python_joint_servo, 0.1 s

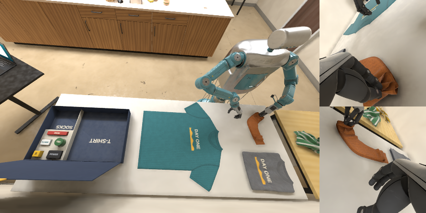R joints 70 63 -96 133 38 -46 38, 356 -160 98, 0 0 -100, 68 73 0, 49, tips 15 15 124, 21 79 125, 4 78 125. L joints 16 50 -37 121 55 -56 -16, 359 166 47, 1 -2 -100, -49 87 -3, 0, tips 13 -38 125, 22 -49 125, 4 -50 125. Torso joints 343. Base. Camera 755 -926 1049, -48 11 -87, 11 99 6
right.servo_j([1.215, 1.103, -1.684, 2.324, 0.666, -0.798, 0.668])
right.gripper.move(0.049)
right.move_thumb(0.015, 0.015, 0.124)
right.move_index(0.021, 0.079, 0.125)
right.move_middle(0.004, 0.078, 0.125)
left.servo_j([0.279, 0.871, -0.654, 2.120, 0.963, -0.981, -0.287])
left.gripper.move(0.000)
left.move_thumb(0.013, -0.038, 0.125)
left.move_index(0.022, -0.049, 0.125)
left.move_middle(0.004, -0.050, 0.125)
torso.move(0.343)
base.move(0.000, 0.000, 0.000)

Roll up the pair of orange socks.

right.move_middle(0.004, 0.079, 0.126)
left.servo_j([0.358, 0.824, -0.688, 2.123, 0.927, -1.122, -0.222])
left.move_thumb(0.019, -0.069, 0.112)
left.move_index(0.019, -0.031, 0.117)
left.move_middle(0.005, -0.042, 0.121)
